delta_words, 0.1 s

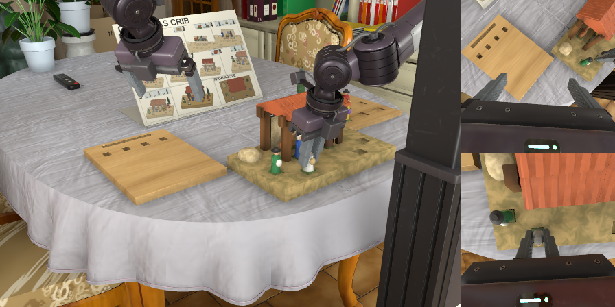R 151 422 890, -14 97 21, 82 -1 58, 18. L -122 261 855, 18 85 50, 94 0 -34, 110. Base. Camera 1252, -1 42 91, 100 2 0

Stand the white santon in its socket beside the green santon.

R down 2 close 18 L right 0 B500500500
